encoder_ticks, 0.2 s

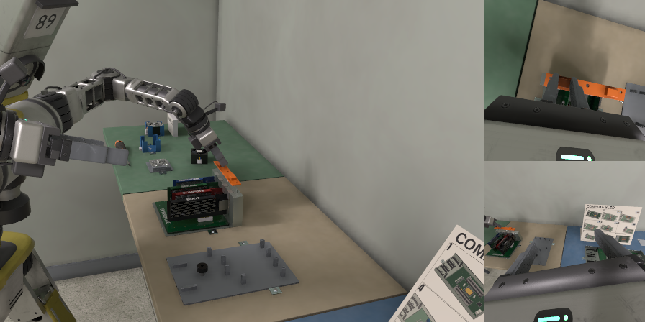R joints 8 76 52 140 -80 71 11, 337 -254 418, 83 48 -29, 54 -81 22, 110. L joints 100 85 -100 117 -117 71 60, 452 423 139, 49 21 -84, 38 -92 0, 23. Torso joints 412. Base. Camera 543 -867 665, -2 93 -38, 100 4 5
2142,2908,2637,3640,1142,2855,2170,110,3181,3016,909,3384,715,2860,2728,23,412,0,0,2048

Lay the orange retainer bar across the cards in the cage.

2142,2908,2637,3640,1142,2855,2170,110,3179,3015,908,3386,713,2858,2731,0,412,0,0,2048
